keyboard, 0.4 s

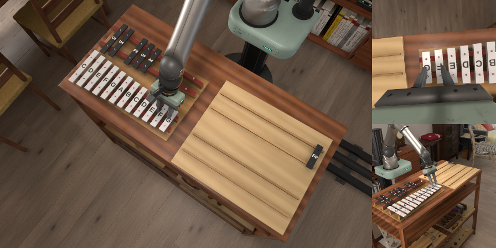R -103 1000 400, -19 94 -29, -83 0 56, 35. Base. Camera 1942, -2 94 33, 100 2 0

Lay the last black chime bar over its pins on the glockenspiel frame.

> d84 r9 s21
